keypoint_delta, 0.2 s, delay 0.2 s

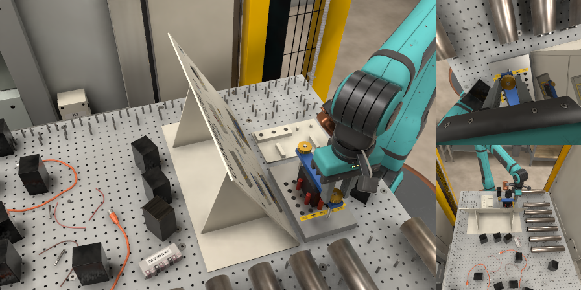R 226 626 470, 0 100 -1, -96 0 -29, 30. Base. Camera 726, 0 72 69, 100 0 0

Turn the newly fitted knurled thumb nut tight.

R500500499472500484528500519 B500500500
